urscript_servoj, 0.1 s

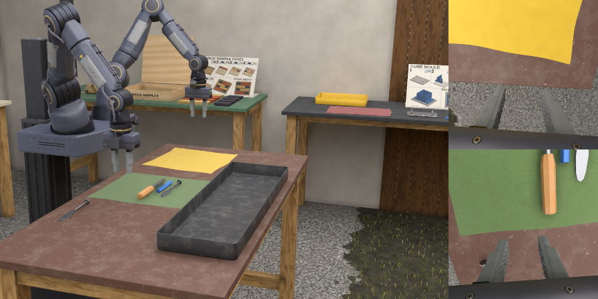R joints 31 29 5 108 -33 38 -91, 396 -385 107, 1 1 -100, 100 -2 1, 37. L joints 19 22 4 113 -30 44 -84, 396 324 159, 0 0 -100, -100 1 0, 44. Torso joints 573. Base. Camera 1222 -1916 618, -29 92 -25, 95 30 1
servoj([0.5414, 0.4983, 0.0826, 1.8924, -0.5739, 0.6632, -1.5874]) # right
rq_move(170) # right
servoj([0.3315, 0.3760, 0.0646, 1.9677, -0.5292, 0.7733, -1.4748]) # left
rq_move(154) # left
set_torso([0.573])
set_base([0.000, 0.000, 0.0000])

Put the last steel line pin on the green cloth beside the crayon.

servoj([0.6919, 0.4541, 0.0943, 1.8944, -0.5401, 0.6547, -1.7656]) # right
servoj([0.3309, 0.3762, 0.0643, 1.9677, -0.5300, 0.7731, -1.4737]) # left
set_base([0.000, 0.000, -0.0001])
